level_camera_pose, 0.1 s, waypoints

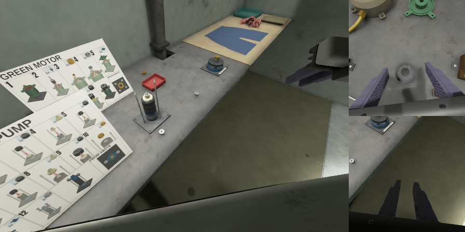R 386 247 331, 14 82 55, 97 1 -26, 28. L -849 450 -358, -49 86 15, 28 0 96, 84. Base. Camera 528, 0 79 61, 100 0 0
R596562333514582555597501474028 L288612160451586515528500596084 B500500500

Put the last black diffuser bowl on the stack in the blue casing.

R596562333514582555597500476028 L287615160450585515529500596084
